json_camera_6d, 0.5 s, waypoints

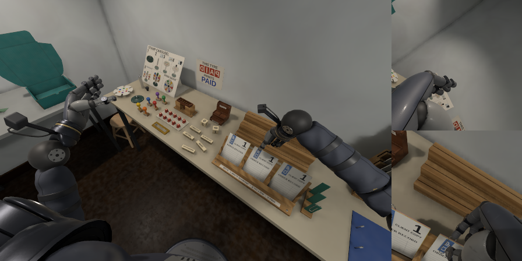R 281 66 619, -30 70 64, 62 -37 69, 5, tips 15 32 125, 15 61 125, 6 44 73, -10 41 65, -21 39 59. L -283 -128 449, 74 -59 32, 68 62 -39, 96, tips 15 12 123, 21 -106 124, 4 -106 125, -13 -107 122, -28 -104 102. Camera 682, 0 -68 -74
{"right": {"position": [0.281, 0.066, 0.619], "rotation": [-0.729, -0.604, 0.323, 0.617, -0.374, 0.693], "gripper": 0.005, "thumb": [0.015, 0.032, 0.125], "index": [0.015, 0.061, 0.125], "middle": [0.006, 0.044, 0.073], "ring": [-0.010, 0.041, 0.065], "little": [-0.021, 0.039, 0.059]}, "left": {"position": [-0.283, -0.128, 0.449], "rotation": [-0.033, -0.509, -0.860, 0.676, 0.623, -0.395], "gripper": 0.096, "thumb": [0.015, 0.012, 0.123], "index": [0.021, -0.106, 0.124], "middle": [0.004, -0.106, 0.125], "ring": [-0.013, -0.107, 0.122], "little": [-0.028, -0.104, 0.102]}}

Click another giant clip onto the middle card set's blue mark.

{"right": {"position": [0.281, 0.072, 0.622], "rotation": [-0.728, -0.605, 0.323, 0.617, -0.371, 0.694], "gripper": 0.006, "thumb": [0.015, 0.031, 0.124], "index": [0.015, 0.062, 0.126], "middle": [0.006, 0.044, 0.074], "ring": [-0.010, 0.040, 0.066], "little": [-0.021, 0.039, 0.059]}, "left": {"position": [-0.283, -0.128, 0.448], "rotation": [-0.033, -0.509, -0.860, 0.676, 0.623, -0.394], "gripper": 0.096, "thumb": [0.015, 0.012, 0.123], "index": [0.021, -0.106, 0.124], "middle": [0.004, -0.106, 0.125], "ring": [-0.013, -0.107, 0.122], "little": [-0.028, -0.104, 0.102]}}
